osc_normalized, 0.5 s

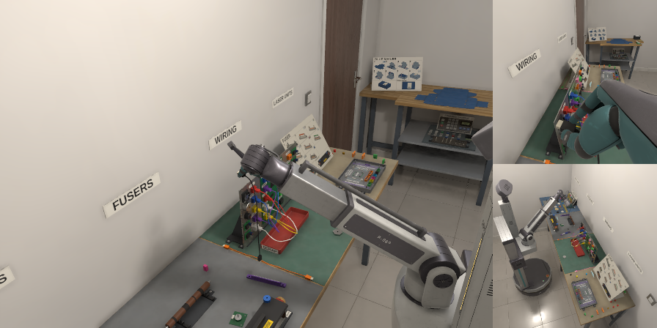R 681 -14 1314, 62 -19 -76, -29 -96 0, 0, tips 17 34 123, 16 61 122, 7 33 72, -8 29 65, -18 31 57. Base. Camera 228 1036 1964, 34 -81 -47, -93 -35 -6

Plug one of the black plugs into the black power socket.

[0.005, 0.000, -0.003, 0.000, 0.000, 0.000, 1.00, 0.000, 0.000, 0.000, 0.000, 0.000, 0.000, 0.000, 0.000, 0.000, 0.000, 0.000, 0.000, 0.000, 0.000, 0.000, -0.248, -0.279, 0.000]
